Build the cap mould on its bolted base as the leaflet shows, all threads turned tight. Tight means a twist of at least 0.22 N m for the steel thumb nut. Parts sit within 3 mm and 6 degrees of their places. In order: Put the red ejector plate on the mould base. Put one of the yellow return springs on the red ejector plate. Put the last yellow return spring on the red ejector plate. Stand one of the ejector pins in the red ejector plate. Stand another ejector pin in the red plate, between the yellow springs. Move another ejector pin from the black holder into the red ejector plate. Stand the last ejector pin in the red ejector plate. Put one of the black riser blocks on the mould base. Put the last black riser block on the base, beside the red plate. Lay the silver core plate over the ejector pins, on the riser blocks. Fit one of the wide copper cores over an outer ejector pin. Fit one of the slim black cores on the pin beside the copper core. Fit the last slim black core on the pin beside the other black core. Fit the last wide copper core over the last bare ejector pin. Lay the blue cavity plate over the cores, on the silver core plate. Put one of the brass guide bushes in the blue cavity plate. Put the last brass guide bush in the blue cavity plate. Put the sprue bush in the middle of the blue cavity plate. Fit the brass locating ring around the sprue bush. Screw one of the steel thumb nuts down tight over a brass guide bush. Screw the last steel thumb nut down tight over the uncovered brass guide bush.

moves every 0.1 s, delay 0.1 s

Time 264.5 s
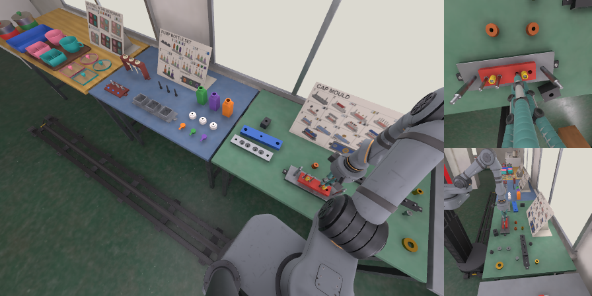C560 R625697322501600501600499509006e616566311 E540560

hold
hold
hold
hold
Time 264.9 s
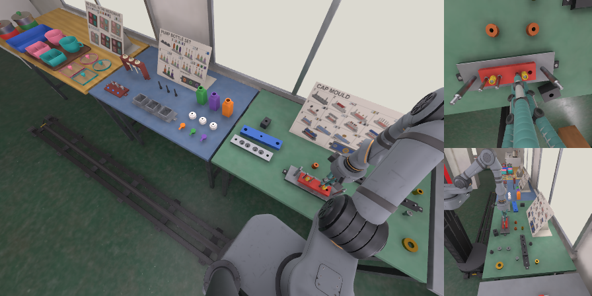C560 R625697322500600501600500509006e616566310 E540560

hold
R500499500
R500498500501500500500
hold
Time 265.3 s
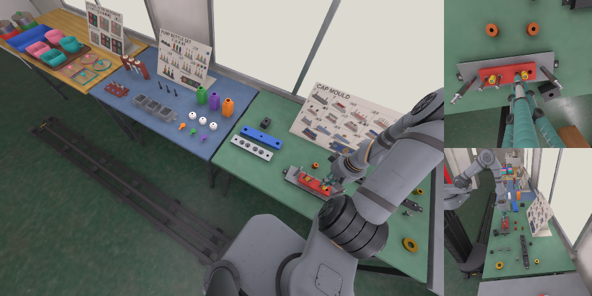C560 R625697322500600501600500509006e616566310 E540560

R500500499
R499502500
hold
R500502501
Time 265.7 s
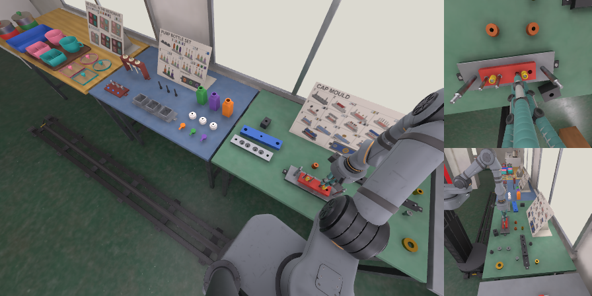C560 R625697321500600502600499509006e616566310 E540560

R500504501
R500506501
R500500501
hold
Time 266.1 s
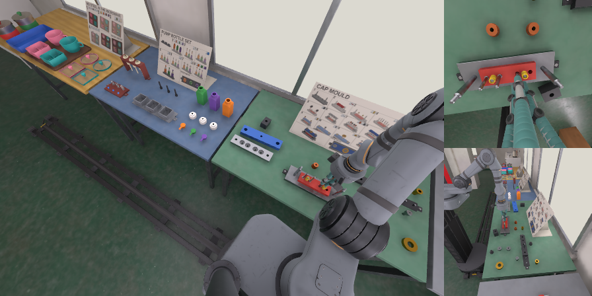C560 R625697322501600502600499509006e616566311 E540560

R501501501
hold
hold
hold
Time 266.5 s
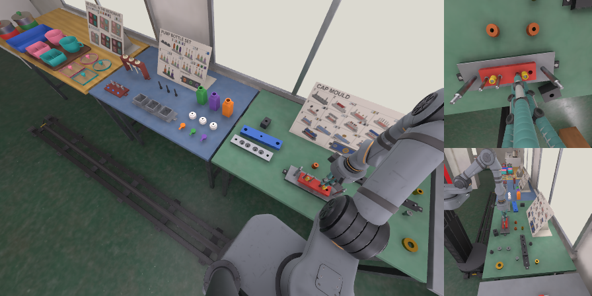C560 R625697322501600502600499509006e616566310 E540560

hold
R500499500
R500498500
R500499500
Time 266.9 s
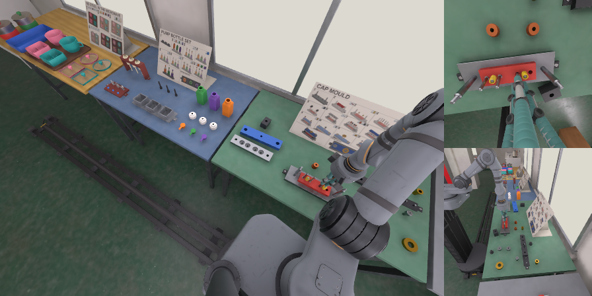C560 R625697322500600502600499509006e616566310 E540560

R500501500
R500502500
R500502500
R500503500
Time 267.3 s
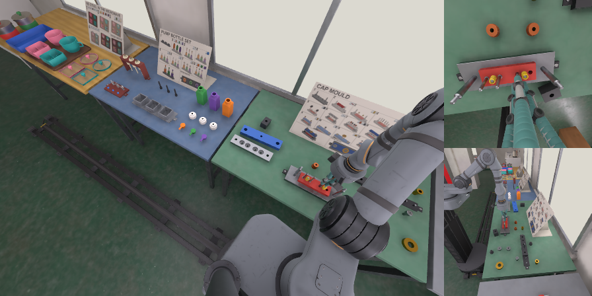C560 R625697322501600502600499509006e616566310 E540560

R500504499
R500504500
R500505500
R500505500
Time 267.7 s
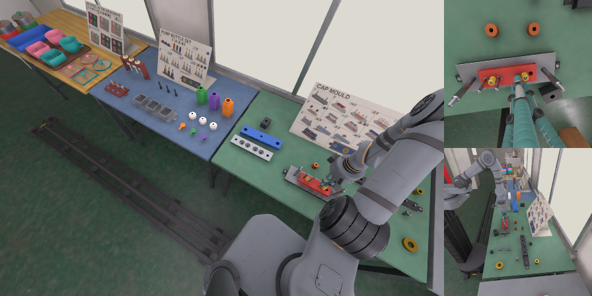C560 R625699322500600502600499509006e617567311 E540560

R500504500
hold
hold
R500501500500500500515
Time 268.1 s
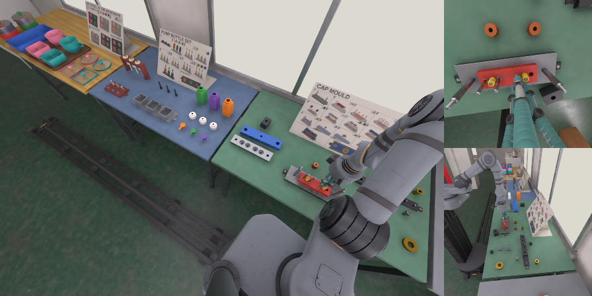C560 R625700322501600502600499509006e617568312 E540560

hold
hold
hold
hold
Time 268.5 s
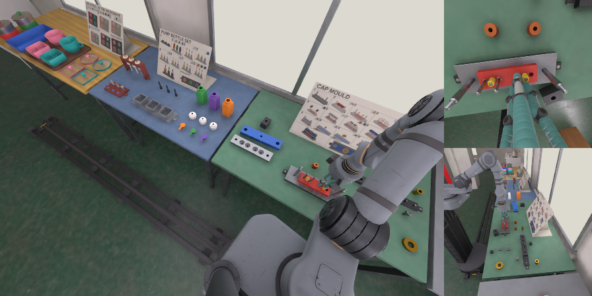C560 R625700322501600502600499509021e617569312 E540560

hold
R500499500
R500496500
R500491500
R500483500
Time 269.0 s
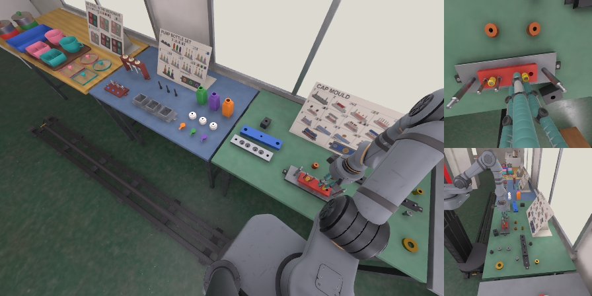C560 R625699322501600502600499509021e617568311 E540560

R502475499
R509467499
R520465498
R534477498500502500500
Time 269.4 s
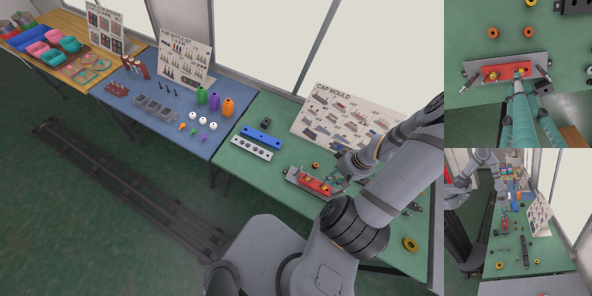C560 R628687321501600502600499509021e614559305 E540560

R545491497500503500500
R550500497500503499500
R551504497501504498500
R551506497501504498500
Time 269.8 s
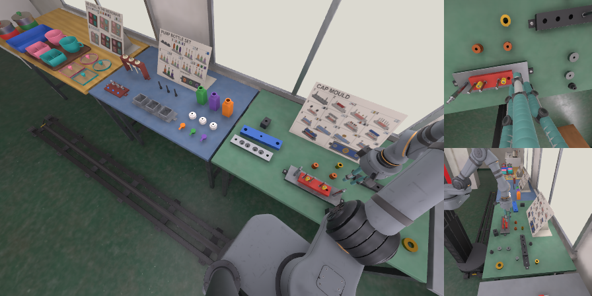C560 R647683321502600502600498505021e620558298 E540560

R550506497501504498500
R550506497502504498500
R550506497502504497500
R550505497501504497500
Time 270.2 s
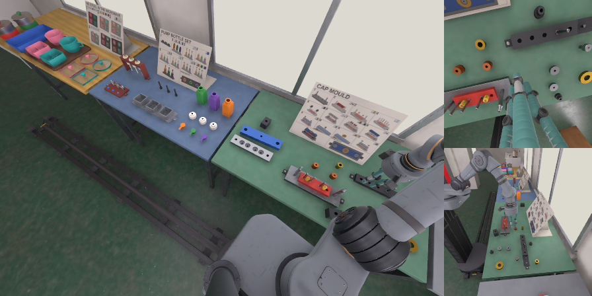C560 R669685319504600504600496499021e633566294 E540560

R550505498501504497500
R550506498501504497500
R550506497501504498500
R547505498502503498500
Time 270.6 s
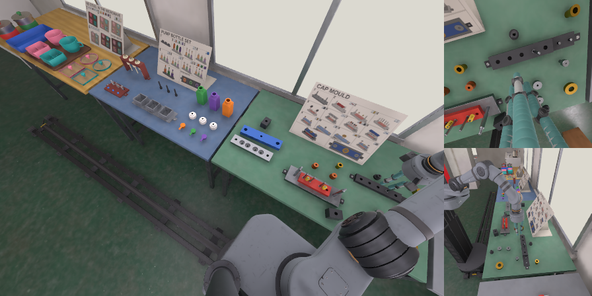C560 R691688318506600504600494492021e644578291 E540560

R542505498502503497500
R532507499
R522508501
R512509501
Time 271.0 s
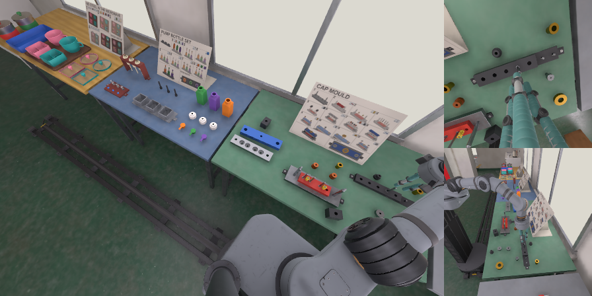C560 R707691317508600505599492489021e652593287 E540560

R505509501
R502506501
hold
hold
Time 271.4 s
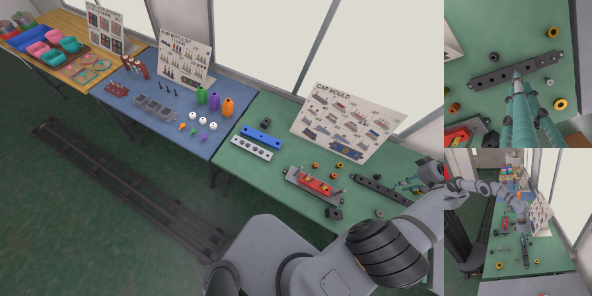C560 R709694318509599505599492489021e654600287 E540560

hold
R500503501
R500508501
R500515500
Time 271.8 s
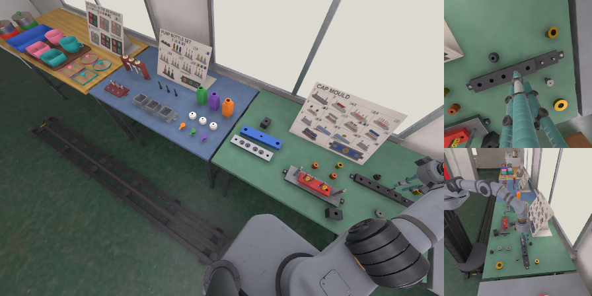C560 R709695318509599505599492489021e654600287 E540560

R500520500
R501518500
R501513500
R500509500
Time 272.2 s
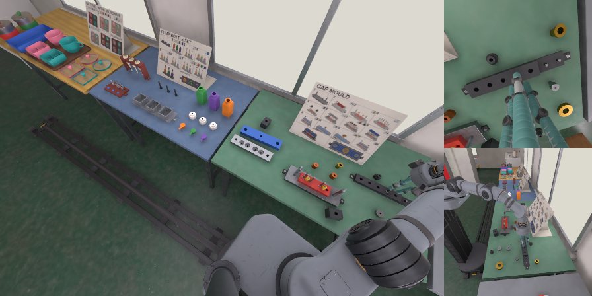C560 R709702318509599505599492489021e654607287 E540560

R500507500
hold
R501501500
hold
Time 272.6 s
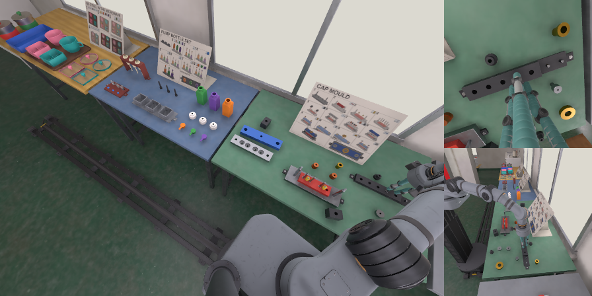C560 R709704318509599505599491489021e654609287 E540560

hold
R500500500500501500485
hold
hold
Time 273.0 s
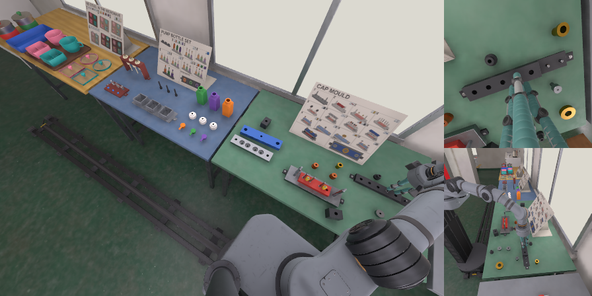C560 R709705318509599505599492488018e654610287 E540560

hold
hold
hold
R501500500500499500497
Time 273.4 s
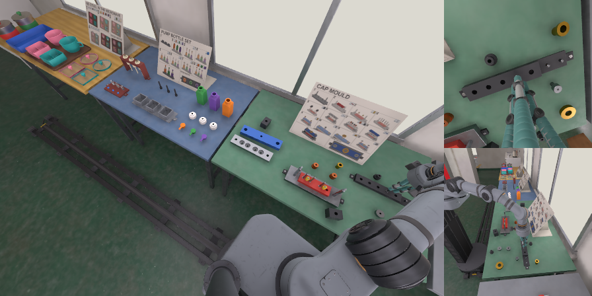C560 R709705318509599505599492488007e654610287 E540560

hold
hold
R500499501
R501498501
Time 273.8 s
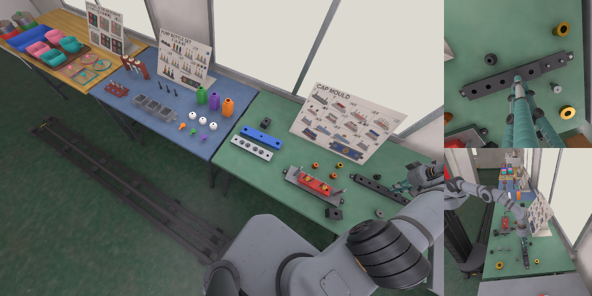C560 R709705317509599505599492489007e654610287 E540560

R501495501
R500491501
R500486501
R497482501
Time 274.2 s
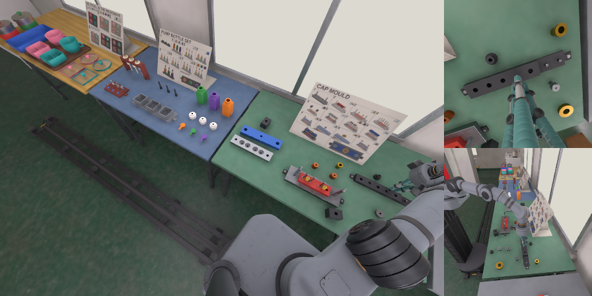C560 R709702318509599505599492489006e654608287 E540560

R486478500
R474476500
R461477501499501501500
R452480500498501502500
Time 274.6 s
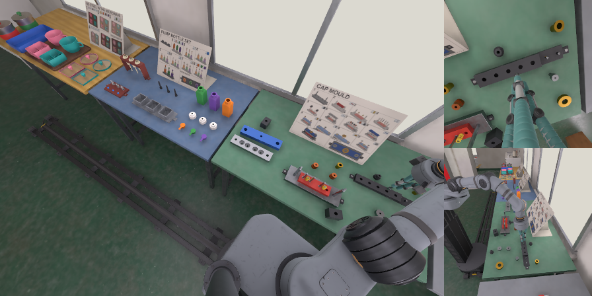C560 R701692318510599506599491489006e651591288 E540560

R448482500498500503500
R449483499498500503500
R449483499498500503500
R449483500498500503500
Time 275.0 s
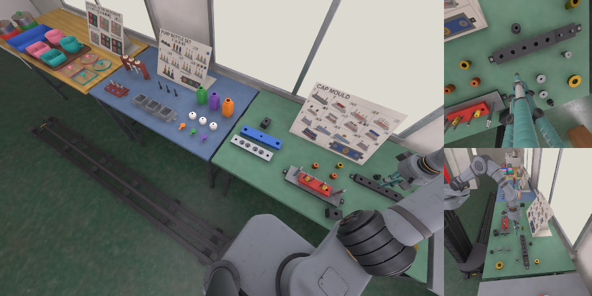C560 R679684318508600504599493488006e640571291 E540560

R449483500498500503500
R449483500498500504500
R449483500
R450485500498500503500
